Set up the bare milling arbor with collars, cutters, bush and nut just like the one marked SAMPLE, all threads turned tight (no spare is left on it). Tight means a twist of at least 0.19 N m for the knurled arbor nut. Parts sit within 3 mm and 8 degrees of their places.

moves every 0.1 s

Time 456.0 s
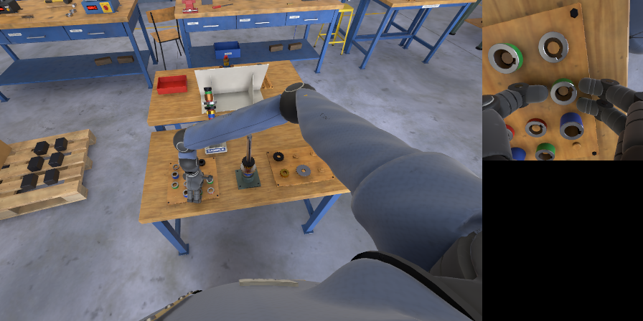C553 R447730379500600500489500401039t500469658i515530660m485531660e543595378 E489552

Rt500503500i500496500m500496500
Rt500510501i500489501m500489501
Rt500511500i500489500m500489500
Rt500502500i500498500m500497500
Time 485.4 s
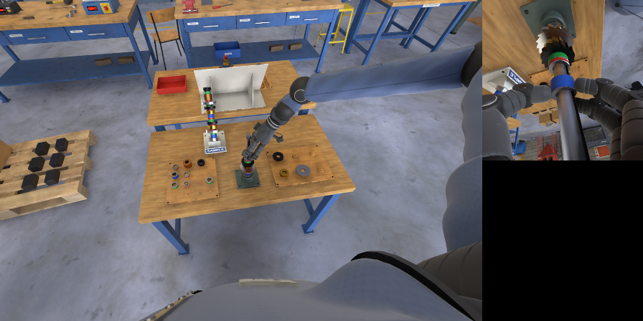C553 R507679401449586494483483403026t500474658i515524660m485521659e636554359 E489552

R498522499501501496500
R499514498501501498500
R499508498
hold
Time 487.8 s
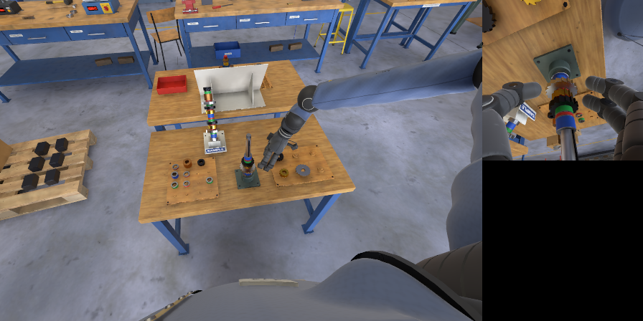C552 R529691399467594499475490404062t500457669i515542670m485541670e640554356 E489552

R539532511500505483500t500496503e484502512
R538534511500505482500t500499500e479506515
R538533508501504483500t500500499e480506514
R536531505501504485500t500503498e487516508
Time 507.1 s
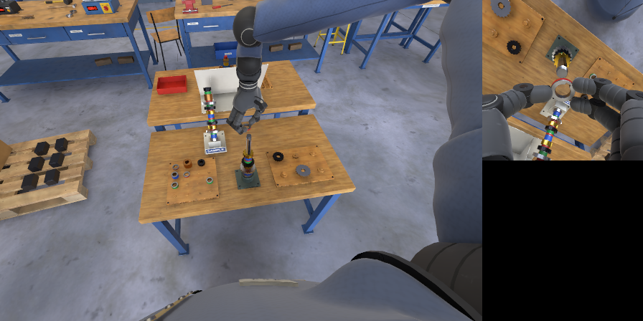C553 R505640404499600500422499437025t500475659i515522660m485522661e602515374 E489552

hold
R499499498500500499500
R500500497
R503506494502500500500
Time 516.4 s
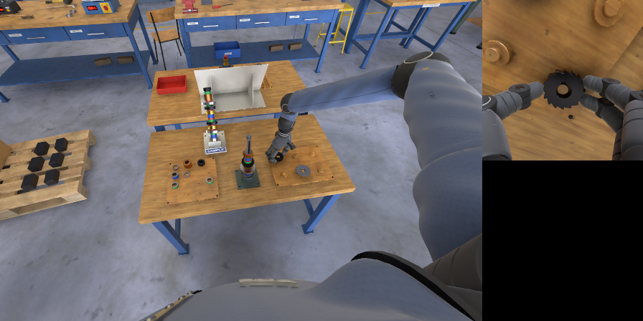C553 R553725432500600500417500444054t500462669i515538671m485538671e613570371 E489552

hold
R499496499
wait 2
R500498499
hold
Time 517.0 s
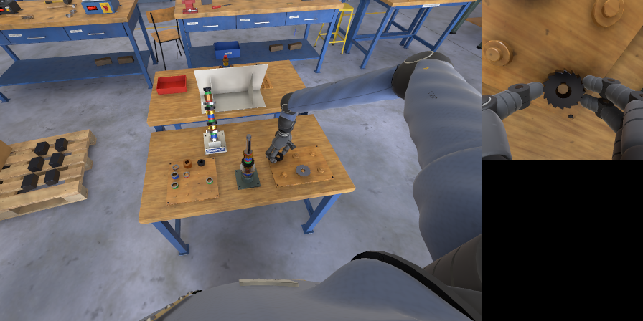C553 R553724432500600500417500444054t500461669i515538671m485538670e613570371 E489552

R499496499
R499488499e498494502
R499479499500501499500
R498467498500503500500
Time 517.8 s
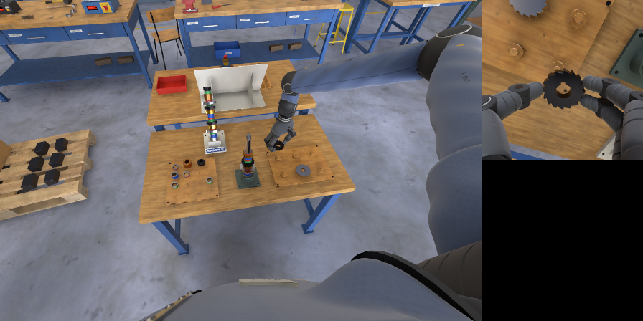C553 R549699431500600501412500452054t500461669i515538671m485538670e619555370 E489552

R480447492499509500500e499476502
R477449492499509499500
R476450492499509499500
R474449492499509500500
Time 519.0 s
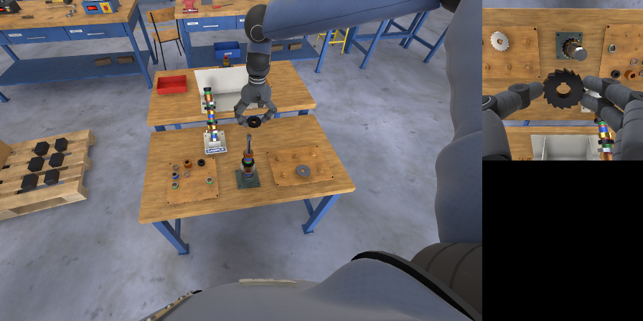C553 R512641412500600501400500491054t500461669i515538671m485538670e607519373 E489552

R478484481499503500500e489493503
R488491489
R495496496
hold
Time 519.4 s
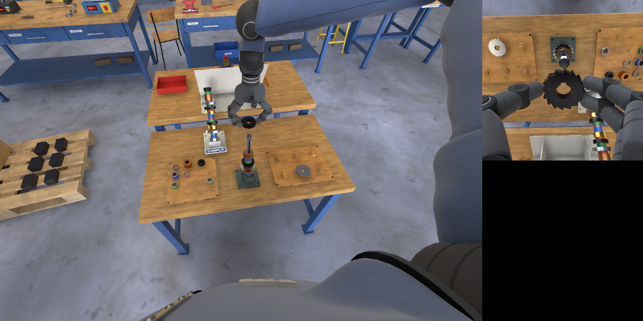C553 R508638409500600500400500493054t500461669i515538670m485538669e603517374 E489552

hold
hold
hold
hold
R498498498
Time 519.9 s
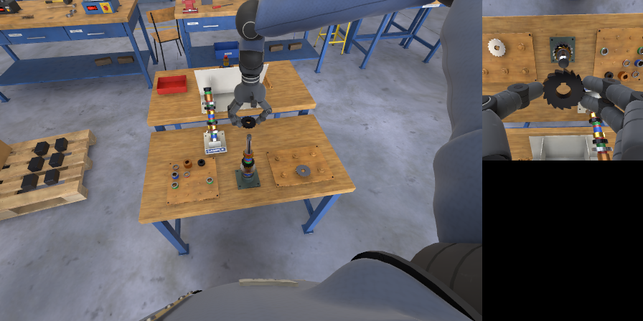C553 R507638409500600500400500493054t500461669i515538670m485538669e603517374 E489552

hold
hold
hold
R500505492
R501512485501500501500
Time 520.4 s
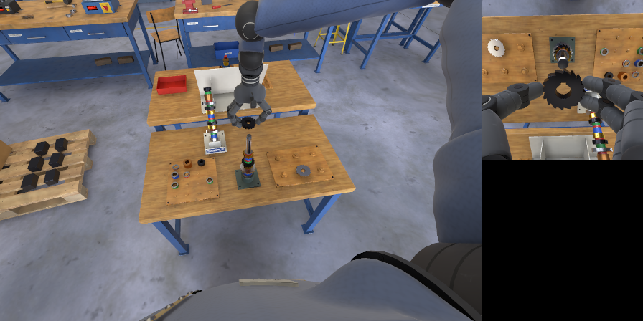C553 R507640407500600500400500493054t500461669i515538670m485538669e603518374 E489552

R502514482
R503513481501500501500
R501512488
R499512495
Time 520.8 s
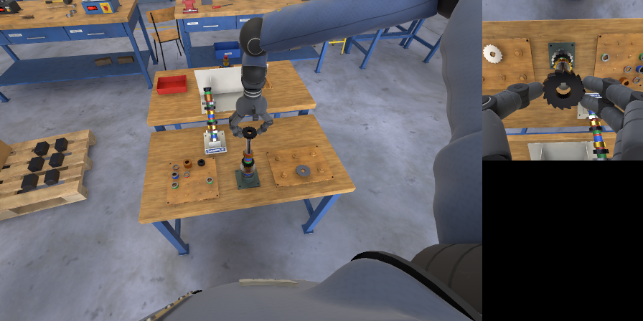C553 R508646401499600501400499493054t500461669i515537670m485538669e607522374 E489552

R498512498e498507502
R499512499
R499512499
R500516498
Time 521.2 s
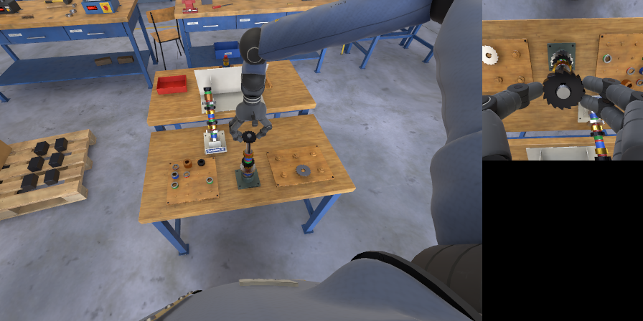C553 R508653401499600501400499493054t500461669i515537669m485537669e605525375 E489552

R500523498
R499530499e495521505
R499531499e496520504
R499528498t500509496i500493497m500493497e497519503
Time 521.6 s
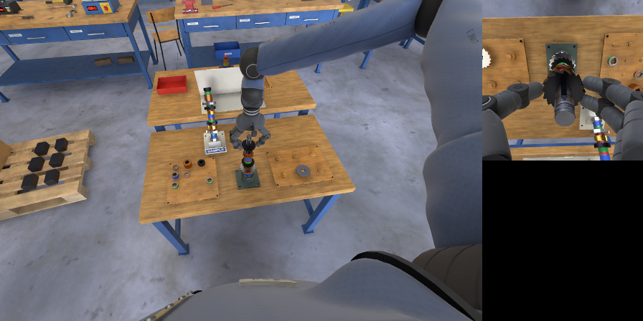C553 R508666401499600501400499493054t500461669i515537669m485537669e603533377 E489552

R499521498e499516502
R499513499e497510502
R499505498e499506501
hold
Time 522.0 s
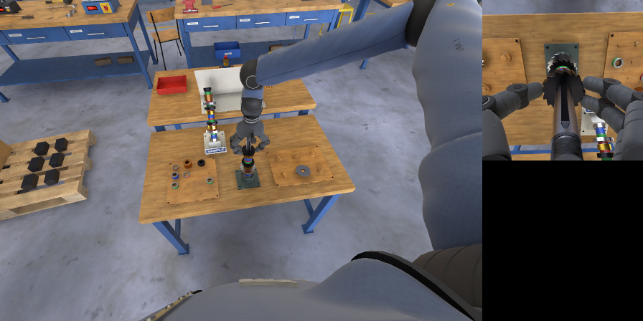C553 R508674401499600501400499493054t500461668i515537668m485537668e602538377 E489552

hold
hold
hold
hold
R500497500
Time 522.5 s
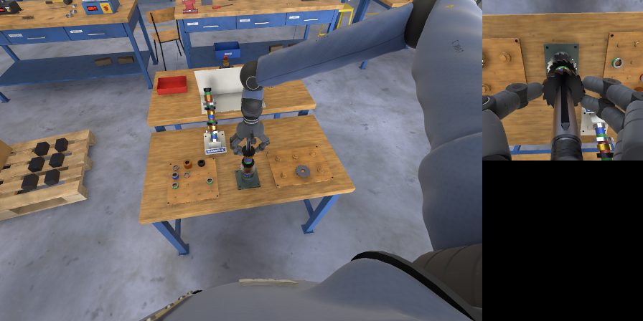C553 R508674401499600501400499493054t500461667i515537668m485537668e602539377 E489552

hold
hold
R499499499t500507498i500495499m500495499
Rt500502500i500498500m500498500
Rt500499501i500501501m500501501
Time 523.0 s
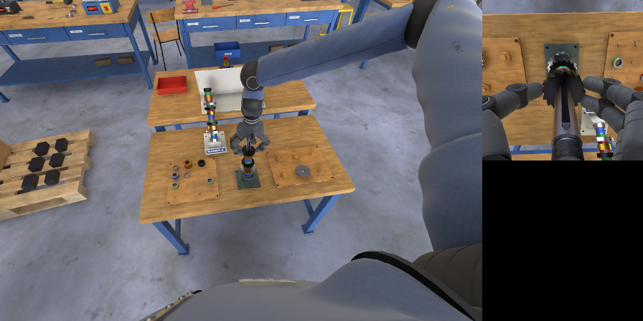C553 R508674401499600501400499493055t500461668i515538669m485538668e603539377 E489552

Rt500499503i500502504m500502504
Rt500498505i500502505m500502505
Rt500498504i500502504m500502504
Ri500500501
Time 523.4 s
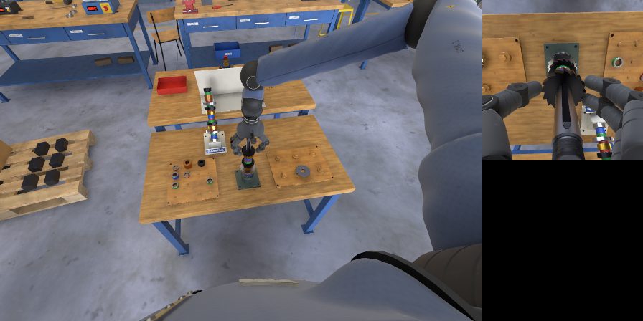C553 R508674401499600501400499493061t500457673i515541674m485541673e603539377 E489552

Rt500499500i500501500m500501500
Rt500498500i500502500m500502500
hold
hold
R498489491t500496504i500504505m500504505
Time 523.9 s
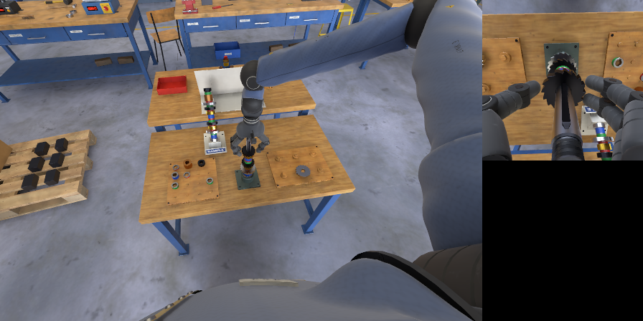C553 R508674401499600501400499493065t500455673i515542674m485543674e603539377 E489552

R493479483t500501498i500497494m500497494
R480479476t500508491i500489485m500488485
R467485472t500512484e474494508
R457495475t500510491i500501501m500501501e463499511
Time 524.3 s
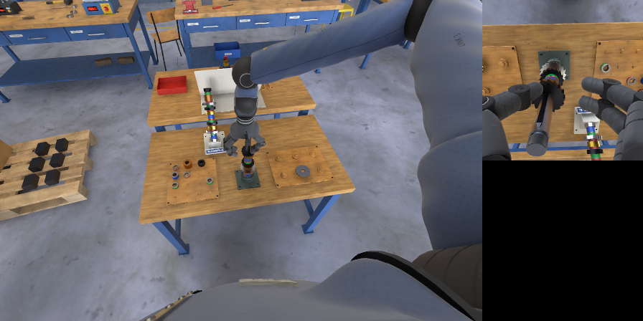C553 R500667392498600502400499493049t500462665i515533662m485533662e597535379 E489552

R451506479t500506499i500499503m500499503e454508513
R451515484t500496502i500498497m500499497
R452518489t500496498i500498494m500498494
R453523491500500500500t500500495i500499495m500499495e453521509
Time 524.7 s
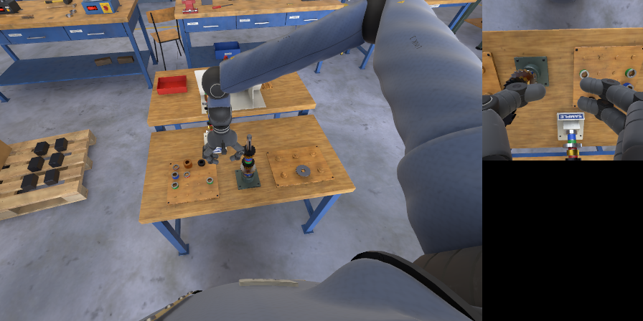C553 R482671386499600501400499493045t500465663i515533663m485533663e577540385 E489552

R453524494t500506495i500497498m500497498e452521506
R454527496500500500500t500512494i500492497m500492497e453524504
R455529498t500499501i500499500m500499500e455528502
R455528502t500496501i500503501m500503501e455526500
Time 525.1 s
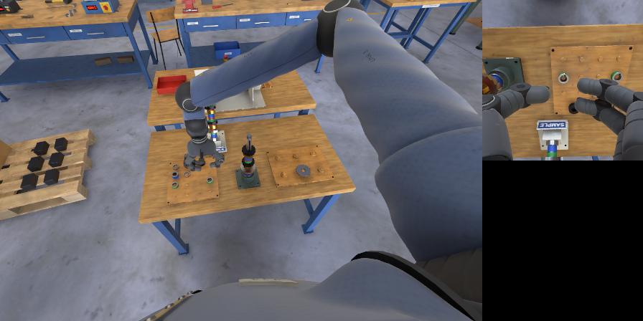C553 R459684384500600500400500493034t500472657i515528659m485528659e554549387 E489552

R456532501e456528497
R456531502e457528495
R457531503i500501500e457528493
R458534503500500500500e456529491
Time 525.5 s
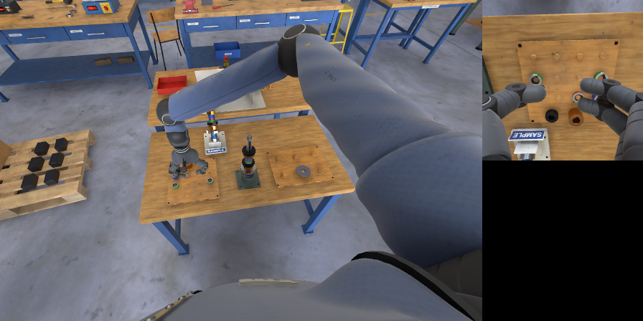C553 R439699386500600500400500493044t500466658i515532660m485532660e534561385 E489552

R458531505e456528488
R458530504e457527486
R460529503e458527484
R467525501e466523485
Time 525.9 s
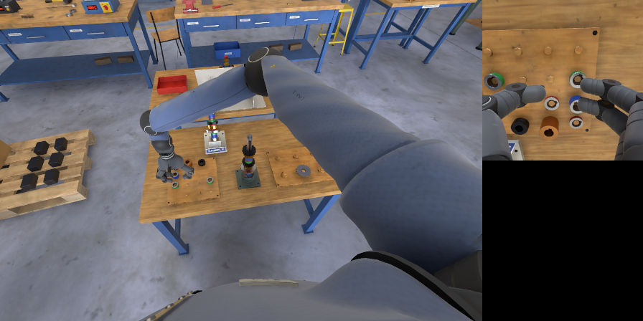C553 R421713388501600499400501493044t500466658i515533660m485533660e514572378 E489552

R476517501e474516488
R487509500
hold
hold
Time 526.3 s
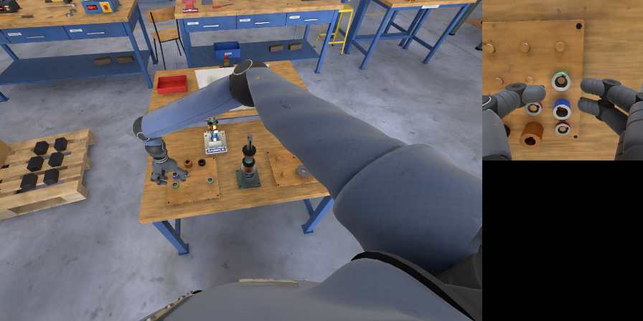C553 R415718388501600499400501493044t500466658i515533660m485533660e507576375 E489552

hold
hold
hold
R500500500
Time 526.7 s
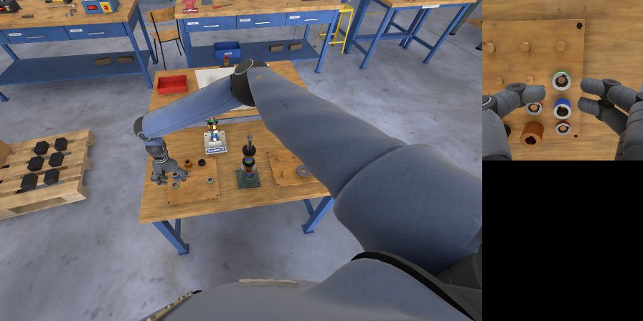C553 R415718389500600500400500493044t500466658i515533660m485533660e507576375 E489552

hold
hold
hold
R501508499
R501517499500501500500
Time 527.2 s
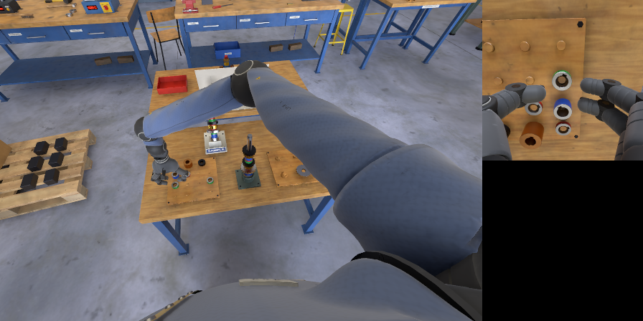C553 R415720389500600500400500493044t500466658i515533660m485533660e507578375 E489552

R501519499
R501518499501500500500t500502500
R500515499t500504500i500498500m500498500
R500512498t500502500
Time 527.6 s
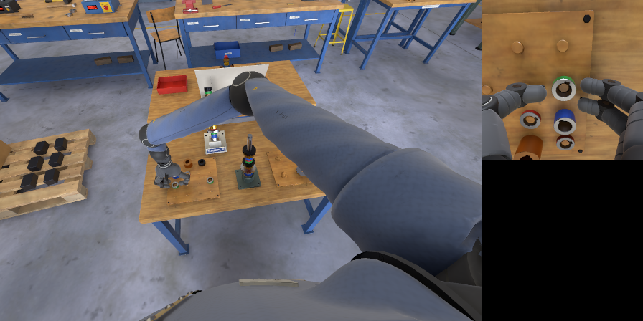C553 R416728389500600500400500494042t500468658i515532660m485532660e506584373 E489552

R500506498t500502500
Rt500499500i500500501m500500501
Rt500500501i500499500m500499500
Rt500503500i500496500m500496500
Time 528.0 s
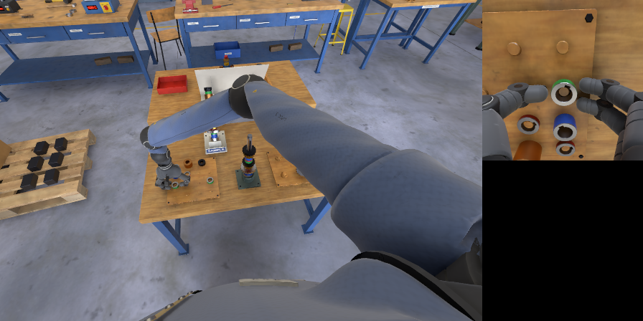C553 R416730389500600500400500494040t500468658i515531660m485531660e506585373 E489552

Rt500512500i500488499m500488499
Ri500488500m500488500
Rt500509500i500494500m500494500
Rt500497499i500501499m500501499
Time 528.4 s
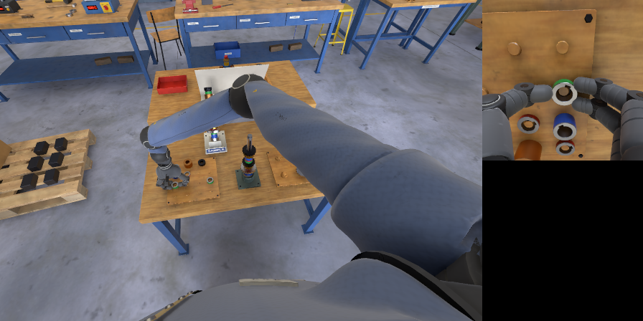C553 R416730389500600500400500494026t500475660i515524661m485524661e506585373 E489552

Rt500499497i500500497m500499497
Rt500500497i500498497m500497497
R499499499
Rt500504499i500496500m500496500
hold
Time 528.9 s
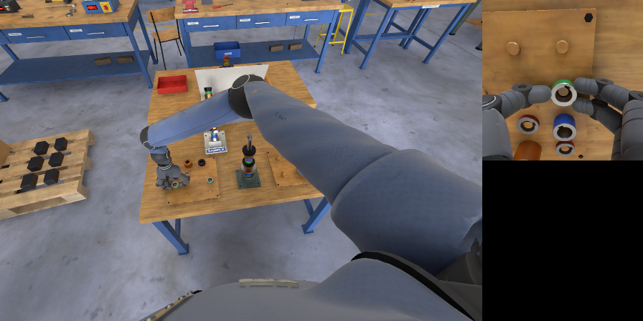C553 R416730389500600500400500494028t500474658i515523659m485524659e506585373 E489552

Rt500504499m500496499
R500497499t500505498
R501491500m500495499e500494501
R504482500i500496499e504487505
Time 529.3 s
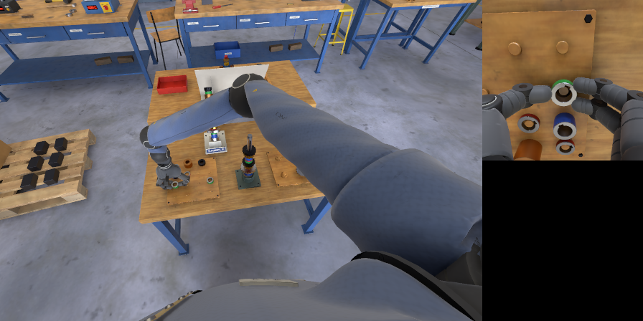C553 R416729389500600500400500494027t500474658i515523660m485523660e506583373 E489552

R512472502500498500500e514481510
R522465505500497500500e524475515
R530460508499497500500e532470517
R535458508499496500500e536469516
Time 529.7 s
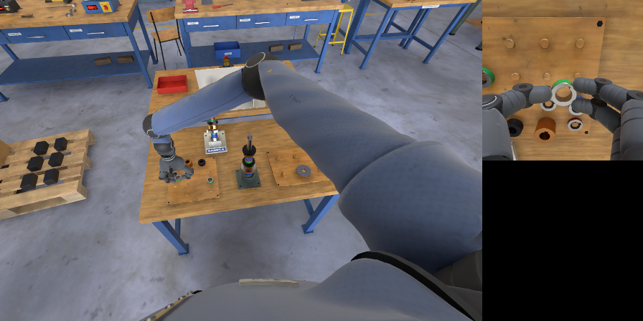C553 R424714391500600501400500490026t500474658i515523660m485523661e517571380 E489552

R536457509500495499500e538467513
R537457509499495499500e538466511
R537459508499495499500
R537459510499495499500
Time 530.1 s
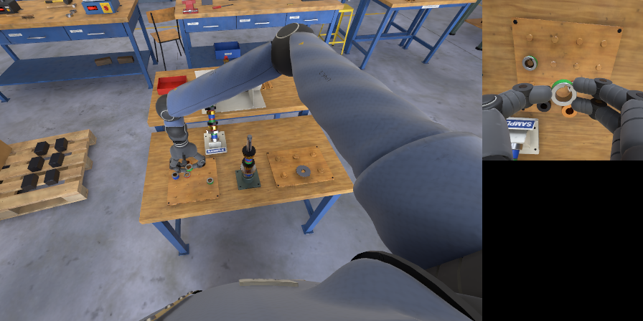C553 R440697395499600501402500482026t500474658i515523660m485523661e535557385 E489552

R537460509499495499500
R539459509499495499500
R539460508499494499500e537466501
R539460508500494499500
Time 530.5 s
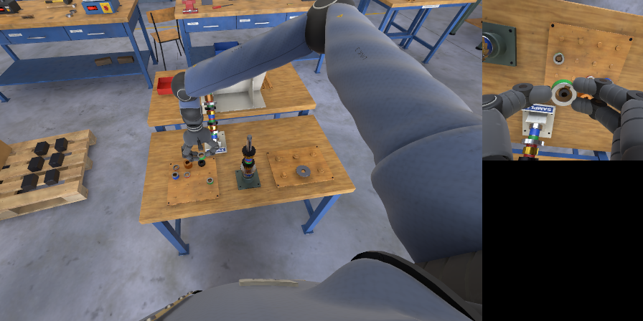C553 R457679399499600501403500474026t500474658i515523660m485523661e553542386 E489552

R539460508500494499500t500504499m500495497
R539462508499494499500
R540463507499495499500e540472493
R542463506499495499500
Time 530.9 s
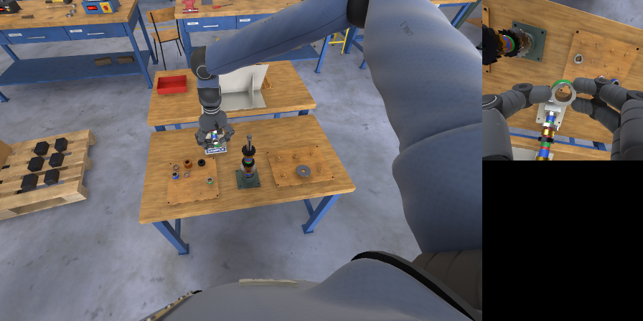C553 R475662403499600501406500466026t500474658i515522660m485523660e571528384 E489552

R543464505499495499500
R543466504499495499500
R544469502500496499500e542480486
R543473499500497499500e541482485
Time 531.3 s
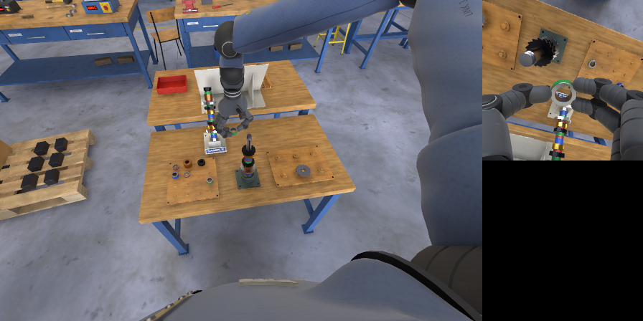C553 R495647405499600501409500459026t500474658i515522660m485523660e591518378 E489552

R535479497499497499500e533487487
R526485497499498499500e524492490
R513491498
R503497498
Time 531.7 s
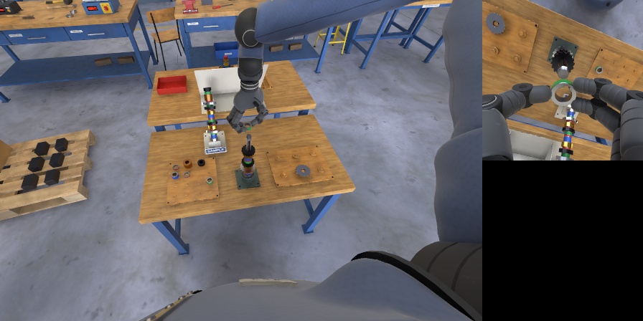C553 R506641404500600500410500457026t500474658i515522660m485523660e601513374 E489552

hold
hold
hold
hold
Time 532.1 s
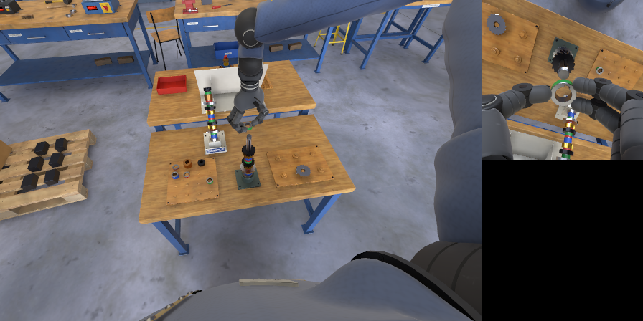C553 R507641404500600500410500457026t500474658i515522660m485523660e602513373 E489552

hold
R499497498
hold
hold
hold
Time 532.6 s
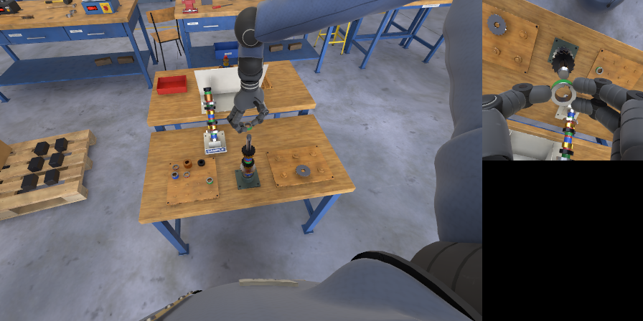C553 R507641404500600500410500457026t500474658i515522660m485523660e602513373 E489552

R501507494499499501500
R503515491498499501500
R503518492
R501516494499500501500
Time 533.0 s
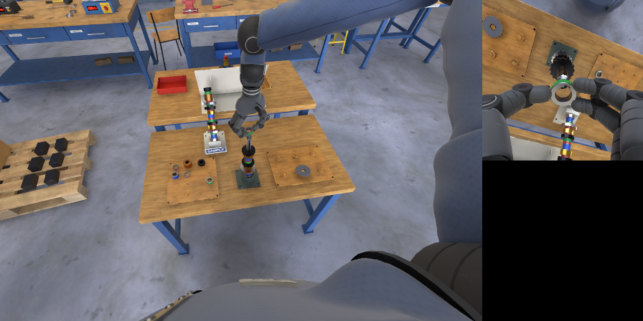C553 R508646401499600498410498456026t500474658i515522660m485523660e603517374 E489552

R500514496
R499513498e499508502
R498513498
R499513498
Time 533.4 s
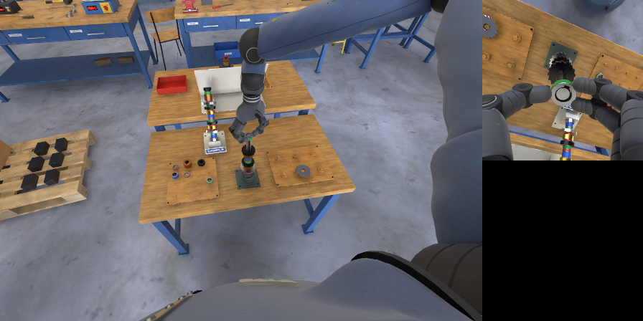C553 R508653401499600497410497456026t500474658i515522660m485523660e602521375 E489552

R499518499
R499524499
R499528499
R499527499e496518504
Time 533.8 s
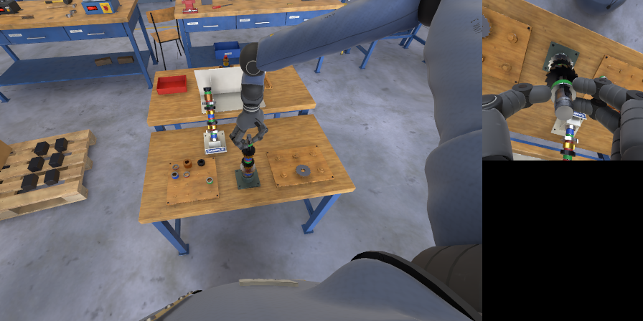C553 R508664401499600497410497456026t500474659i515522660m485523660e601528377 E489552

R499521498e496513503
R498513498
R499505499
R499501499
